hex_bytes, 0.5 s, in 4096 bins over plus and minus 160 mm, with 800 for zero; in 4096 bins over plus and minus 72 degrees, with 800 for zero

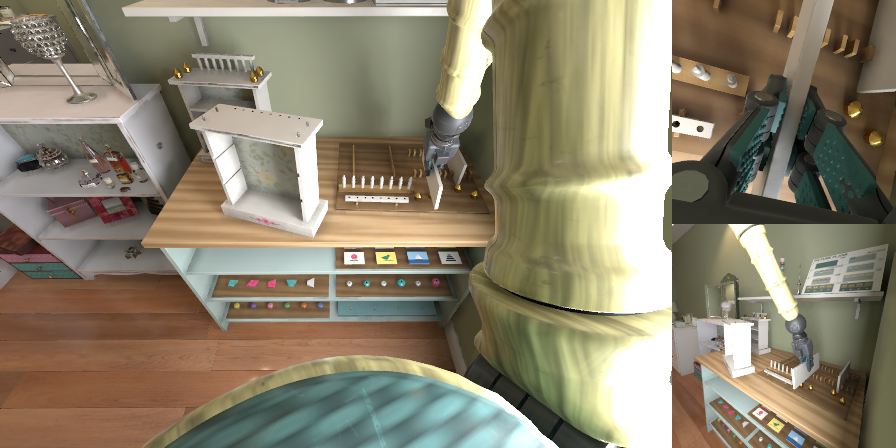R 297 488 707, 13 90 42, 99 -11 -6, 9. Base. Camera 615, 0 73 69, 100 0 0

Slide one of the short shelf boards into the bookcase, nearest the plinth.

3F85AD59D5FA8AA768FFC800800800
